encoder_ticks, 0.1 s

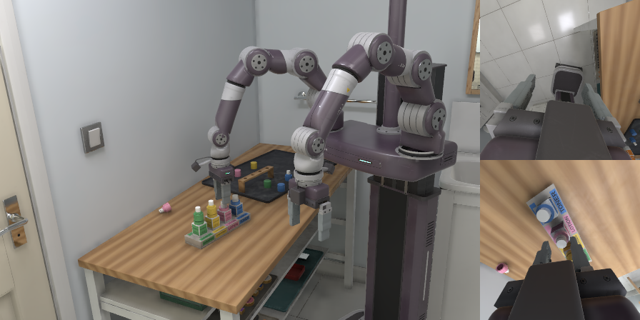R joints 19 34 37 86 0 22 166, 430 -315 115, 0 0 -100, 8 100 0, 40. L joints -2 27 31 84 0 39 2, 483 172 212, 0 0 -100, 0 -100 0, 94. Torso joints 803. Base. Camera 1182 909 742, -53 -78 -32, -82 58 -5
2262,2437,2469,3027,2049,2303,3932,40,2023,2350,2399,2998,2047,2494,2074,94,803,0,0,2048

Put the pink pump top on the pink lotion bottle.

2300,2445,2433,2995,2050,2364,3894,46,2022,2351,2398,2997,2047,2494,2075,94,802,0,0,2048
